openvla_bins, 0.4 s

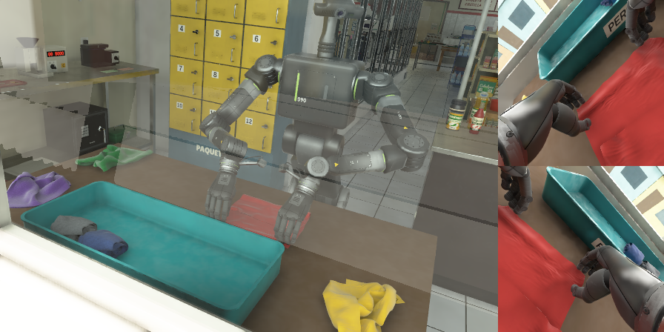R -78 160 1274, -9 93 35, -24 32 -92, 34, tips 15 23 124, 21 72 126, 4 71 125, -13 72 122, -28 75 109. L 109 208 1204, -10 93 36, 59 -23 77, 34, tips 15 -23 124, 21 -71 125, 4 -71 125, -13 -72 122, -28 -74 109. Base. Camera 1463, 9 -92 -38

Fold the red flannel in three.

127 135 131 128 130 129 90 128 128 128 128 128 128 128 128 128 128 128 128 128 128 128 127 134 131 128 128 128 90 128 128 128 128 128 128 128 128 128 128 128 128 128 128 128 128 128 128
